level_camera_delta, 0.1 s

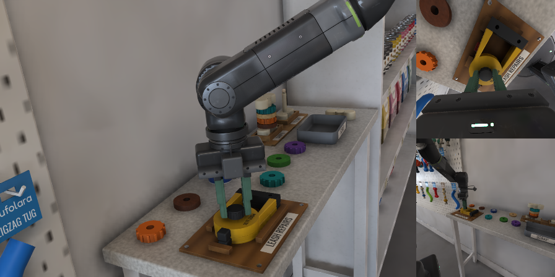R 7 363 645, 0 100 0, 100 0 6, 30. Base. Camera 416, -4 34 94, 99 11 0

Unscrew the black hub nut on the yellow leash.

R500500500500444500470 B500500500
